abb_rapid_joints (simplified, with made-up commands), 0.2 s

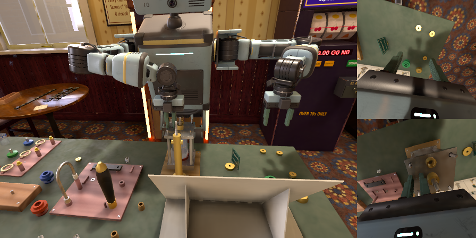R joints 118 13 -101 109 -87 79 -84, 379 6 960, 0 0 -100, 1 100 0, 16. L joints 117 89 -100 126 88 -87 38, 345 420 962, 0 0 -100, 0 100 0, 70. Torso joints 454. Base. Camera 1042 137 1346, -87 -13 -47, -12 99 -5
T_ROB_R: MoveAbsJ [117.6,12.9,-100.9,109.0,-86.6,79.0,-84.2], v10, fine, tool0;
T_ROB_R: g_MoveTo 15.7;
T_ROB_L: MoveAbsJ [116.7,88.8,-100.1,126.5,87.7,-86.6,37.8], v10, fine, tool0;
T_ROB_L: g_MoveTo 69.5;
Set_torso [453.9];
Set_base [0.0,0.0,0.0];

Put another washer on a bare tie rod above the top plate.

T_ROB_R: MoveAbsJ [118.4,13.0,-100.1,109.1,-85.5,79.9,-84.4], v50, fine, tool0;
T_ROB_R: g_MoveTo 0.0;
